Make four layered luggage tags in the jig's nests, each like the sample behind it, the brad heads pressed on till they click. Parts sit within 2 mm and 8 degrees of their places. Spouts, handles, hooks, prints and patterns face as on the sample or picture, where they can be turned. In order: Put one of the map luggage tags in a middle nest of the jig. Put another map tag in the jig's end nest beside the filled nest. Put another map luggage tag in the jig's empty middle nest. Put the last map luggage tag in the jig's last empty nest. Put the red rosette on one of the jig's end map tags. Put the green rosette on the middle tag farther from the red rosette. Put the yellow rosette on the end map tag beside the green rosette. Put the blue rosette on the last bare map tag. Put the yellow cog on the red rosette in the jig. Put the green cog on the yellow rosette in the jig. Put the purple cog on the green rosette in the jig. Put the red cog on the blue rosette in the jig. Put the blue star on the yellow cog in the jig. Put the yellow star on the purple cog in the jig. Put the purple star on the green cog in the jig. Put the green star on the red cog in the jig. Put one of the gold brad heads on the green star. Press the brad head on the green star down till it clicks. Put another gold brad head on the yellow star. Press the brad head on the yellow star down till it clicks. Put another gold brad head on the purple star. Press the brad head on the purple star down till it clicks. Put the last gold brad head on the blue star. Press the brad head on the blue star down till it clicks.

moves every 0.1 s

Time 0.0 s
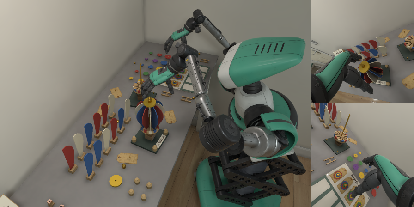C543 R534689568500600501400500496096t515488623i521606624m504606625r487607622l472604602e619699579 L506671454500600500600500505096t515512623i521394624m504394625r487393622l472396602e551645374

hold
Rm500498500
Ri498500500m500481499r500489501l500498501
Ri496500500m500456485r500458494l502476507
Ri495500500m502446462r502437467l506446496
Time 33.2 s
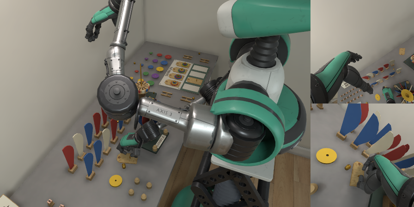C543 R474736423501600501408501539008t518531607i518564608m506544574r490540566l478539559e566679461 L464606448500600500592500461096t515512623i521394624m504394625r487393622l472396602e481600363

R501503501
R502507501e500499503
R502510501
R501510501t500503500i500497500
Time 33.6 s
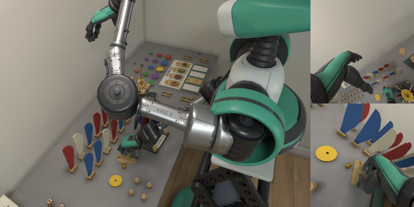C543 R474739423501600501408501539008t518531607i518564608m506544574r490540566l478539559e566679462 L464606448500600500592500461096t515512623i521394624m504394625r487393622l472396602e481600363

R500509500t500505500i501495500
R500506500i501495500
R500504499i501495500
R500502500i500495500
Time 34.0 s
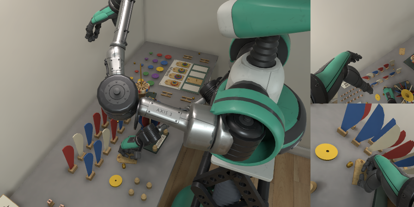C543 R474741423501600501408501539000t518536607i519558608m506544574r490540566l478539559e566679461 L464606448500600500592500461096t515512623i521394624m504394625r487393622l472396602e481600363

R500501500t500501500i500495500
Rt500502500i500495500
Rt500503500
Rt500499499i500499499
Rt500501498i501498498m500500499r500500499l500500499
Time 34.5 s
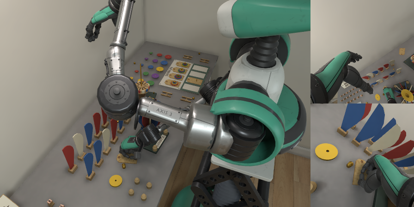C543 R474742423501600501408501539000t518537607i519553609m506544574r490540566l478539559e566679461 L464606448500600500592500461096t515512623i521394624m504394625r487393622l472396602e481600363

Rm500500497r500500497l501501498
Rt500503499i500497499l501500497
Ri500497499m500500497r500500497l501500497
Rm500500497r500501498l500501498
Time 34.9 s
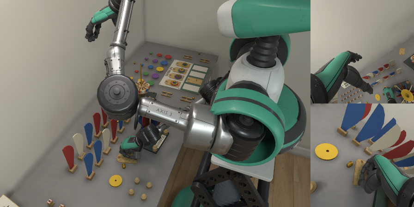C543 R474742423501600501408501539000t518537606i519552608m507544571r490540563l479539556e566679461 L464606448500600500592500461096t515512623i521394624m504394625r487393622l472396602e481600363

Rt500502499r500501498
R500498500
R500496500
R500493500
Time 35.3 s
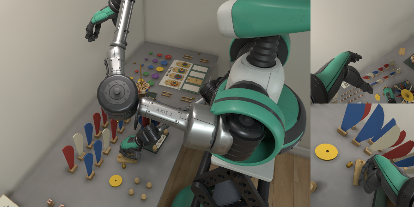C543 R474741423501600501408501539000t518537606i519552608m507544568r490541561l479540555e566679461 L464606448500600500592500461096t515512623i521394624m504394625r487393622l472396602e481600363

R500487500500500501500
R499478500500501501500
R496466502
R493453503500502500500
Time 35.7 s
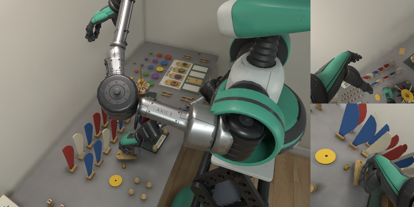C543 R473733423500600501408500540000t518537606i519552608m507544568r490541561l479540555e566679463 L464606448500600500592500461096t515512623i521394624m504394625r487393622l472396602e481600363

R491445504500502500500e487493507
R490442504500502501500e484491506
R489443506500502500500e483490504
R488443509499502500500e482489503
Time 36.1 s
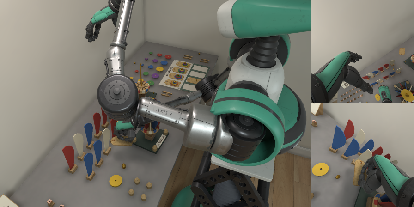C543 R470713425499600500409499542000t518537606i519552608m507544568r490541561l479540555e561676465 L464606448500600500592500461096t515512623i521394624m504394625r487393622l472396602e481600363

R488446517499502500500
R488451527499502500500
R488460539499502500500e490487519
R488471548499502501500e495485528
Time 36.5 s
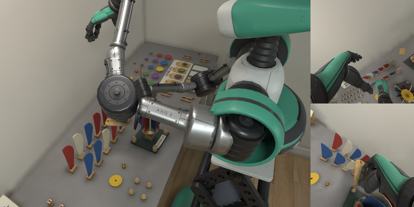C543 R465690435499600498411500545000t518537606i519552608m507544568r490541561l479540555e555671469 L464606448500600500592500461096t515512623i521394624m504394625r487393622l472396602e481600363

R489483555499502501500e502488531
R491491558499502501500e508491528
R496498558499502500500e514495526
R503503558500502501500t501503499i501497498m500500499r500501499l500500499e520497526
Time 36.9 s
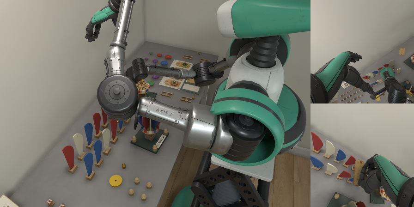C543 R462685455498600497412499547000t518537606i519552608m507544568r490541561l479540555e558667481 L464606448500600500592500461096t515512623i521394624m504394625r487393622l472396602e481600363

R512508556500502501500e528499527
R521510554500502501500
R528511550500502501500t500502499
R534513547500503500500
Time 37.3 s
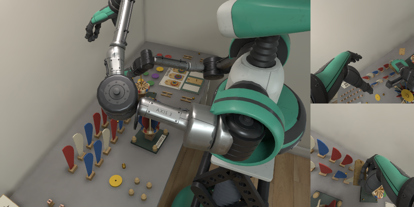C543 R470689480496600497413498550000t518537606i520552608m507544568r490542560l478540554e572667492 L464606448500600500592500461096t515512623i521394624m504394625r487393622l472396602e481600363

R537514543500503500500
R540515541500502500500
R542515538500502500500
R544516536501502500500
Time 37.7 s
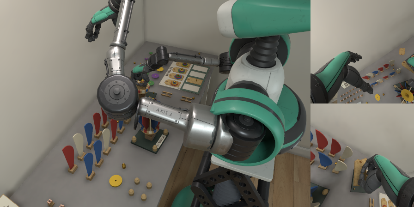C543 R486694497496600497415498553000t518537606i520552608m507544568r490542560l478540554e592664499 L464606448500600500592500461096t515512623i521394624m504394625r487393622l472396602e481600363

R546516534501502501500
R547517533501502500500
R548517531501503500500e551467513
R548517531501503500500e547462511
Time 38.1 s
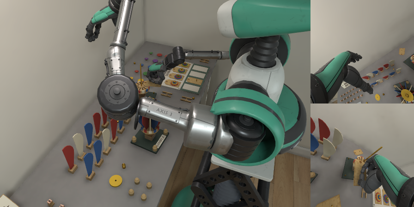C543 R502700508495600499416496555000t518537606i520552608m507544568r490542560l478540554e614654504 L464606448500600500592500461096t515512623i521394624m504394625r487393622l472396602e481600363

R548518530501503500500e544462506
R548518530502502500500e540469498
R548519530502502500500e538480489
R548519530502502500500e536490482
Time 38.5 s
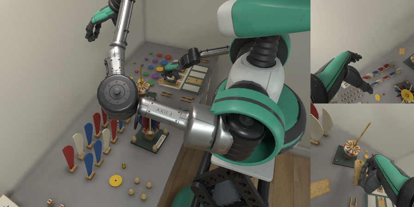C543 R524708522493600501418494557000t518537606i520552608m507544568r490542560l478540554e631642504 L464606448500600500592500461096t515512623i521394624m504394625r487393622l472396602e481600363

R548520531502503500500
R548521531502503499500
R546522532502503500500e525504475
R544524532502502500500e520509475
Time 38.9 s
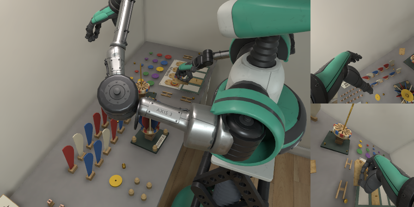C543 R543716534493600504420493560000t518537606i520552608m507544568r490542560l478540554e643640495 L464606448500600500592500461096t515512623i521394624m504394625r487393622l472396602e481600363

R541529531502502500500e513513478
R536534529501503500500e504509489
R527535522
R516531514501501500500
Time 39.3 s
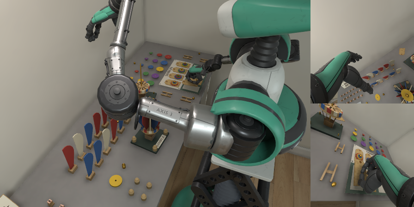C543 R558729545493600505422492562000t518537606i520552608m507544568r490542560l478540554e645644490 L464606448500600500592500461096t515512623i521394624m504394625r487393622l472396602e481600363

R508523507
R503514502
R501506500
R500503499
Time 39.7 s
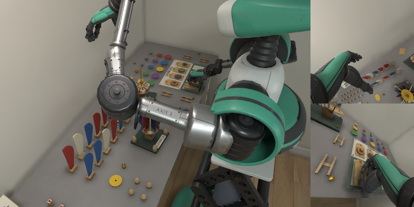C543 R560736547493600505422491562000t518537606i520552608m507544568r490542560l478540554e643646490 L464606448500600500592500461096t515512623i521394624m504394625r487393622l472396602e481600363

hold
hold
hold
hold
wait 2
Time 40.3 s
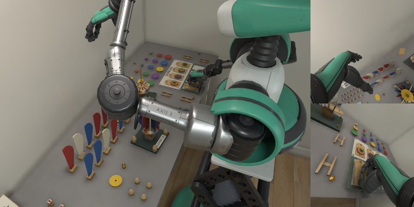C543 R560737547493600506422491562000t518537606i520552608m507544568r490542560l478540554e643646490 L464606448500600500592500461096t515512623i521394624m504394625r487393622l472396602e481600363

R498500500501503501500
R496501501502506501500
R496503500502506501500
R497503500
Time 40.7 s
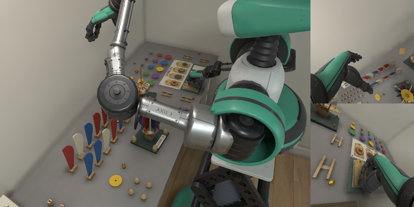C543 R559737547493599508426489567000t518537606i520552608m507544568r490542560l478540554e643652485 L464606448500600500592500461096t515512623i521394624m504394625r487393622l472396602e481600363

R499504499501502500500
R500503500
R502502501
R504501502501500499500
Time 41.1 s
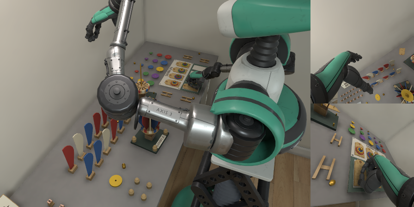C543 R559738547493599509427489568000t518537606i520552608m507544568r490542560l478540554e642655483 L464606448500600500592500461096t515512623i521394624m504394625r487393622l472396602e481600363

R504501501502500498500
R502501500502500497500
hold
R499500500i500498499
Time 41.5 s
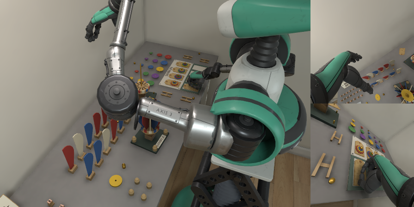C543 R560739547496599511427490567000t518537606i520552608m507544568r490542560l478540554e642656482 L464606448500600500592500461096t515512623i521394624m504394625r487393622l472396602e481600363

R498500499t500501500i500499500
Rt500499500i500501500
Ri500502500
Rt500498500i500502500
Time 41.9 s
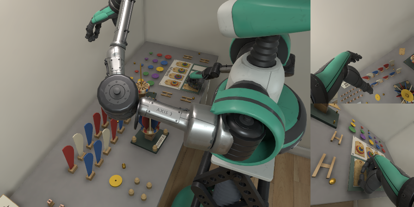C543 R560739547496599511427490567000t518536606i520553608m507544568r490542560l478540554e642656482 L464606448500600500592500461096t515512623i521394624m504394625r487393622l472396602e481600363

Rt500497500i500503500
Rt500494501i499507500m500500501r500500501l500500501
Ri499508500m500500504r500500502l500500502
Rt500498500i499506500m500500505
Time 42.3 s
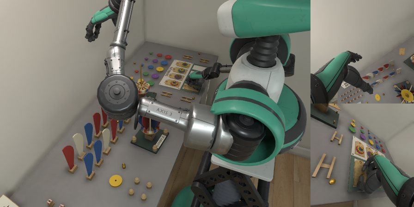C543 R560739547496599511427490567007t518530607i519561608m507544570r490542562l478540556e642656482 L464606448500600500592500461096t515512623i521394624m504394625r487393622l472396602e481600363

Ri499503500m500500504r500500502l500500502
Rm500500503r500500502
Rt500501500r500500502l500500502
R500498500r500500502
R500496500
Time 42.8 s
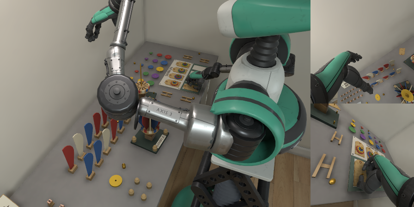C543 R560739547496599511427490567007t518531607i518563608m507544574r490542564l478540558e642656482 L464606448500600500592500461096t515512623i521394624m504394625r487393622l472396602e481600363

R500492500r500499501l501499501
R500489500r500499501
R498485498500497500500t500499500
R496481495500493500500
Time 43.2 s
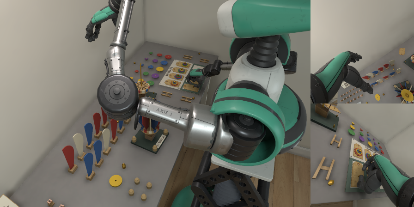C543 R559734547496599511425490565007t518531607i518563608m507544574r490541566l479539559e644653483 L464606448500600500592500461096t515512623i521394624m504394625r487393622l472396602e481600363

R491479486499489500500
R484480476499484499500
R479485467498481499500
R476489463498480499500
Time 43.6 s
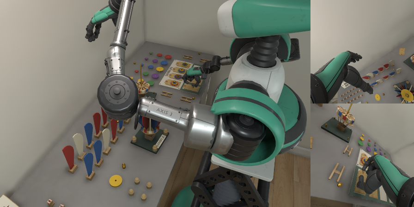C543 R553727538495599509414491550008t518530607i518563608m507544574r490541566l479539559e645643490 L464606448500600500592500461096t515512623i521394624m504394625r487393622l472396602e481600363

R475493461498480498500
R475496460498480498500
R474498461498480499500
R474499461498480499500
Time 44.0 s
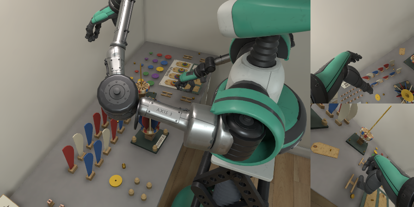C543 R541725521495600505402494521008t518530607i518563608m507544574r490541566l479539559e640635500 L464606448500600500592500461096t515512623i521394624m504394625r487393622l472396602e481600363

R474500461498480498500
R474501460498480498500
R475502462499481498500e470498518
R476503464499482499500e478514507
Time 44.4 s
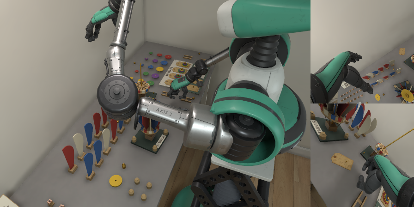C543 R531726505498600502400498494008t518530607i518563608m507544574r490541566l479539559e627631510 L464606448500600500592500461096t515512623i521394624m504394625r487393622l472396602e481600363

R476506465499482499500e483527499
R477511466499481499500e482533495
R480515471499481499500e482534492
R487517480500484499500
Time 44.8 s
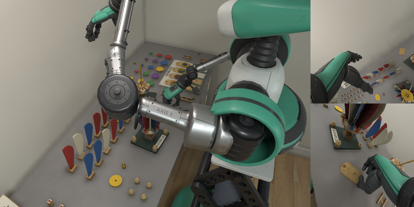C543 R523730494500600501404500471008t518530607i518563608m507544574r490541566l479539559e620644508 L464606448500600500592500461096t515512623i521394624m504394625r487393622l472396602e481600363

R493515490500489499500
R498511496
R499507499
R500504500
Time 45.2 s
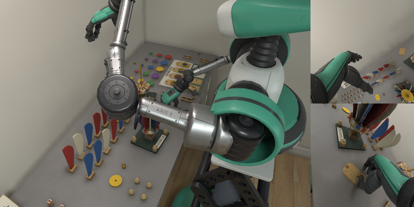C543 R521735491501600500408501462008t518530607i518563608m507544574r490541566l479539559e617649507 L464606448500600500592500461096t515512623i521394624m504394625r487393622l472396602e481600363

hold
hold
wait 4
R502503500500499500500
R503506500
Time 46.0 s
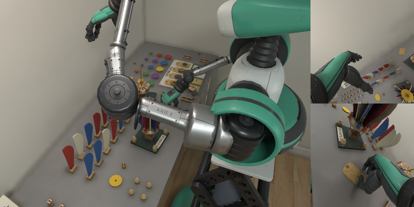C543 R521736491501600500408501462008t518530607i518563608m507544574r490541566l479539559e617650506 L464606448500600500592500461096t515512623i521394624m504394625r487393622l472396602e481600363

R503509500
R502510500t500503500i500497500
R501509500t500505500i501495500
R500507500i501495500
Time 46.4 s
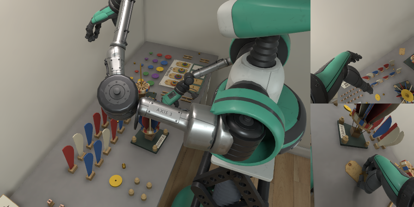C543 R522740491501600500408501461004t518533607i518560608m507544574r490541566l479539559e617651505 L464606448500600500592500461096t515512623i521394624m504394625r487393622l472396602e481600363

R500504500t500503500i501495500
R500502500i500495500
R500501500t500502500i500495500
Rt500502500i501495500
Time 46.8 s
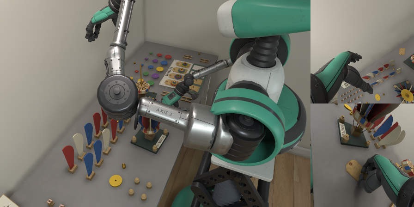C543 R522741491501600500408501461000t518536607i519554608m507544574r490541566l479539559e616652505 L464606448500600500592500461096t515512623i521394624m504394625r487393622l472396602e481600363

Rt500503500i500499500
Rt500500498i500498498
Rt500501498m500500497r500500498l500500498
Rt500502498i501496498r500500497
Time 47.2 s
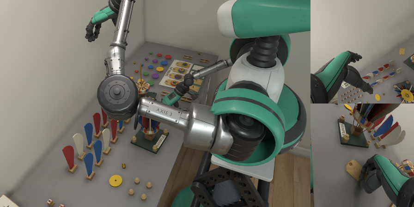C543 R522741491501600500408501461000t518536606i519553608m507544573r490541565l479539559e616652505 L464606448500600500592500461096t515512623i521394624m504394625r487393622l472396602e481600363

Rm500500497r500500497l500500497
Rm500500497r500500497
Rm500500497r500501498l500501498
R500499500
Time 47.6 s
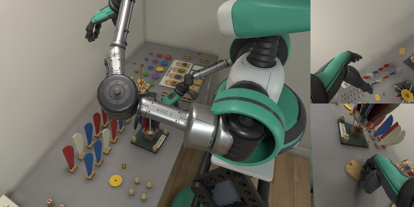C543 R522741491501600500408501461000t518536606i519552608m507544569r490541561l478540556e616652505 L464606448500600500592500461096t515512623i521394624m504394625r487393622l472396602e481600363

R500498500
R500496500
R501493500
R501490501500503500500
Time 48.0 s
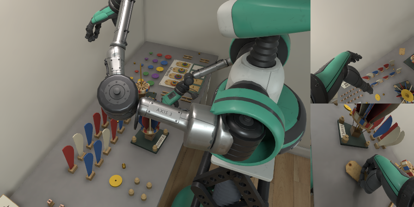C543 R522740492500600500408501461000t517537606i519552608m507544568r490541561l478540555e617651505 L464606448500600500592500461096t515512623i521394624m504394625r487393622l472396602e481600363

R501487502500507500500
R504485506500511500500
R508483513500516500500
R513484521500519501500
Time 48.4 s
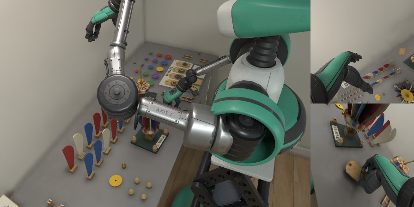C543 R523735493500600501404501472000t517537606i519552608m507544568r490541561l478540555e621646507 L464606448500600500592500461096t515512623i521394624m504394625r487393622l472396602e481600363

R516487526500520501500
R517490529499520501500
R518493531499520501500
R518496532500520500500
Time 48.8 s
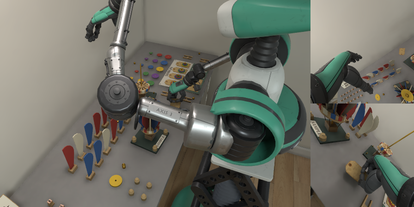C543 R530729506498600500400498503000t517537606i519552608m507544568r490541561l478540555e628639507 L464606448500600500592500461096t515512623i521394624m504394625r487393622l472396602e481600363

R519498533501520500500t501503499r500500499
R519498533501520501500m500500499
R519499533501520501500l501500499
R519500533501520500500
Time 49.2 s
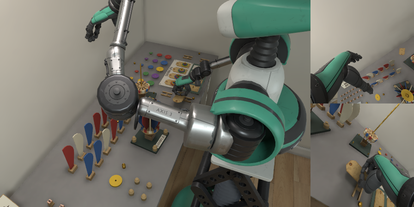C543 R538728519497600501405497531000t518537606i519552608m507544567r490541560l478540555e637642499 L464606448500600500592500461096t515512623i521394624m504394625r487393622l472396602e481600363

R519500533501520500500
R519500532501520500500
R518500532501520501500
R518500532501520501500
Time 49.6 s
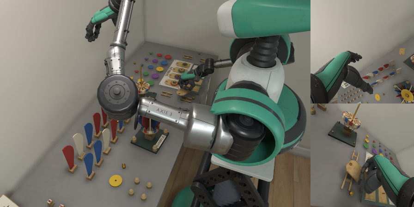C543 R546728532497600503417496556000t518537606i519552608m507544567r490541560l479540554e642648490 L464606448500600500592500461096t515512623i521394624m504394625r487393622l472396602e481600363

R518500532501520501500
R518500532501520500500
R517500532501519500500
R518500532501519500500
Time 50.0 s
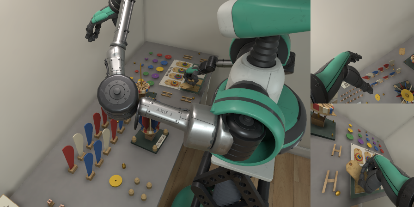C543 R553728543497600504434495575000t518537606i519552608m507544567r490541560l479540554e642655483 L464606448500600500592500461096t515512623i521394624m504394625r487393622l472396602e481600363

R518499532501520500500
R518500532501520500500e491514494
R518500533502520500500e490512497
R518500532502520500500
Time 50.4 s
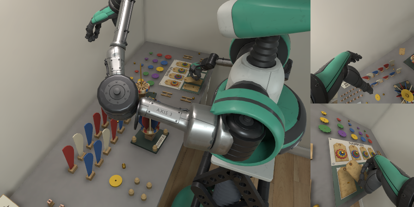C543 R562729558498600506460493591000t518537606i519552608m507544567r490541560l479540554e638661481 L464606448500600500592500461096t515512623i521394624m504394625r487393622l472396602e481600363

R518500532501520500500
R518501532501520500500
R518503532501520500500
R516505530502520500500
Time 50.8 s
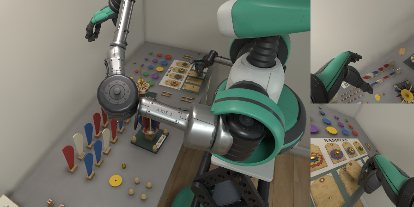C543 R570729570499600508487492599000t518537606i519552608m507544567r490541560l479540554e632666481 L464606448500600500592500461096t515512623i521394624m504394625r487393622l472396602e481600363

R514508527502519500500
R510511519501518500500
R506512512501515500500e482507504
R502510505501510500500e488505502
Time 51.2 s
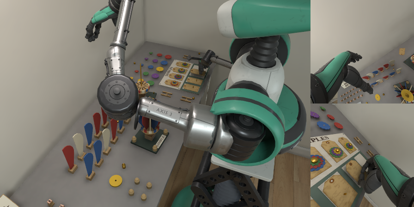C543 R575733579501600509512491599000t518537606i519552608m507544567r490541560l479540554e623670483 L464606448500600500592500461096t515512623i521394624m504394625r487393622l472396602e481600363

R501508502501504499500
R500506500
hold
R500501500
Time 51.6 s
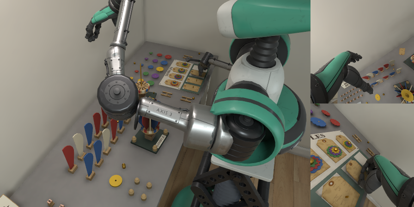C543 R575736579502600510516490598000t518537606i519552608m507544567r490541560l479540554e621671483 L464606448500600500592500461096t515512623i521394624m504394625r487393622l472396602e481600363

R500500500
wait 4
R499501500
R498502500499499500500
R498504500498499500500
